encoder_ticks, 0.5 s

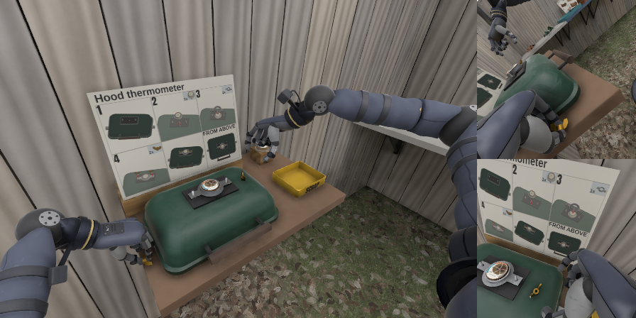R joints 118 71 -110 107 91 -50 54, 567 -286 151, 6 45 -89, 99 -13 0, 44, tips 15 7 119, 15 87 120, 6 44 74, -10 40 66, -22 39 60. L joints 60 20 -44 62 96 -90 -73, 582 76 -16, -5 -21 -98, 24 95 -22, 0, tips 15 -36 124, 16 -54 125, 6 -44 70, -10 -40 62, -21 -39 56. Torso joints 620. Camera 181 141 486, 62 -58 -53, -67 -74 2
3390,2857,801,3260,3081,1474,2660,44,15,7,119,15,87,120,6,44,74,-10,40,66,-22,39,60,2730,2281,1550,2758,3145,1020,1217,0,15,-36,124,16,-54,125,6,-44,70,-10,-40,62,-21,-39,56,620

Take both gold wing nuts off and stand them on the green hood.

3390,2857,801,3260,3081,1474,2660,44,15,7,119,15,87,120,6,44,74,-10,40,66,-21,39,60,2733,2281,1552,2763,3147,1017,1224,0,17,-46,121,18,-47,122,6,-44,65,-10,-41,58,-21,-40,52,620
